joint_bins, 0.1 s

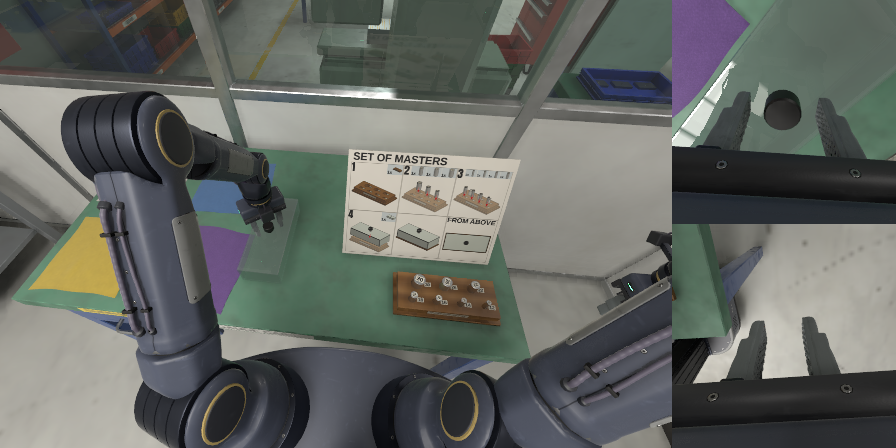R joints 16 20 -46 97 5 52 -60, 291 -556 1001, 0 0 -100, -1 -100 0, 31. L joints -14 40 -23 99 -8 42 37, 485 233 934, 0 0 -100, 57 -82 0, 56. Torso joints 576. Base. Head 5 54. Camera 46 5 1580, 58 5 -81, 9 -100 0

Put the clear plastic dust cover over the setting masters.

128 128 128 128 128 128 128 71 128 128 128 128 128 128 128 38 128 128 128 128 128 128
